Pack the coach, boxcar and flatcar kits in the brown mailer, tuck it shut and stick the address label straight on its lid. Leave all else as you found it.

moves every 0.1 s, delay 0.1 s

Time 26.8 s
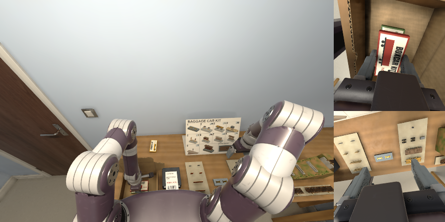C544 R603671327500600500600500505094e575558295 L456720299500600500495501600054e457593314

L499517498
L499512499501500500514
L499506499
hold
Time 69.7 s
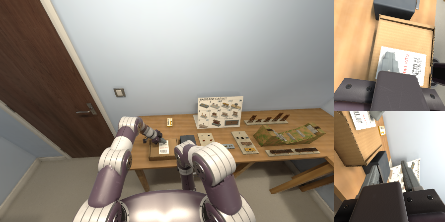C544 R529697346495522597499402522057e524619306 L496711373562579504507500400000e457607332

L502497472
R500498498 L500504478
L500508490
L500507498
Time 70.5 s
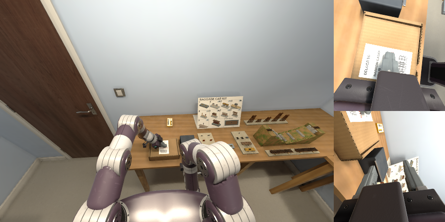C544 R531696347495521598499402521060e526619308 L496712366562579505507500400000e458605332

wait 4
L500502499
L500497496
L500492491
L501492480
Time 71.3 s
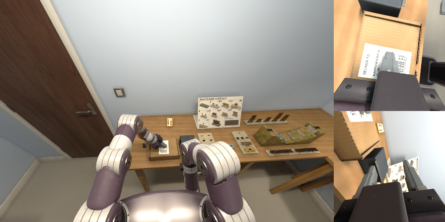C544 R531696346495521598499402521060e526619307 L496712364561579504507500400000e458604331

L502497471
L502504478
L501508491
L500507499
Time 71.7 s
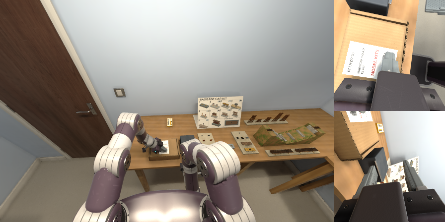C544 R531696346495521598499402521060e526619308 L497712356561579505507500400000e459600330

R500500500 L499504500
hold
hold
hold
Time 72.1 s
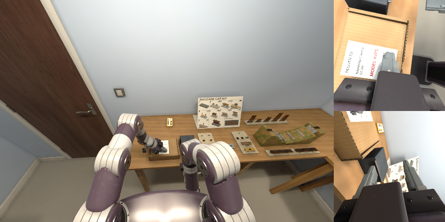C544 R531696346495521598499402521060e526619308 L497712356562579504507500400000e459602330

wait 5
R499500500
hold
hold
R500499499
L499501499
L498489499
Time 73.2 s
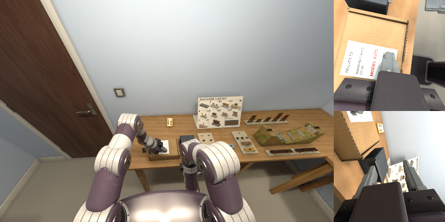C544 R531696347495521598499402521060e526619308 L497712356562578504507500400000e459602331

L495475498
L486464496
L476461494500500500540
L469463493500500500540
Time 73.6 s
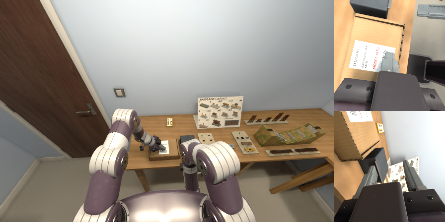C544 R531696346495521598499402521060e526619307 L493701355561579505508500400000e457593328

L467469492499501500540
L471475494499501500533
L479482496
L490490497
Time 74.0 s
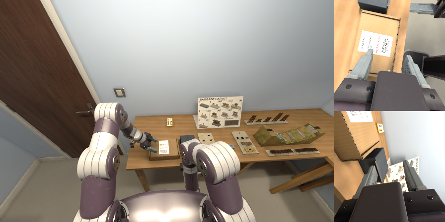C544 R531696346495521598499402521060e526619307 L480689353561579505508500400070e448580323

L498496498
hold
L500499499
hold
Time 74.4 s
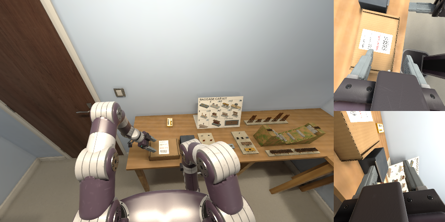C544 R531696346495521598499402521060e526619307 L479688352561579504507500400070e445578322

hold
hold
hold
hold
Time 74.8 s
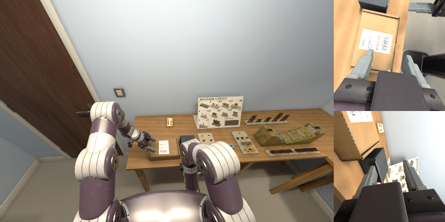C544 R531696346495521598499402521060e526619307 L479688352561579504507500400070e445578322

hold
hold
hold
hold
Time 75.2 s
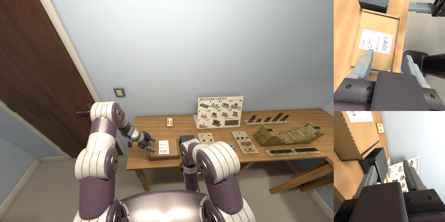C544 R531696346495521598499402521060e526619307 L479688352561579504507500400070e445578322

done
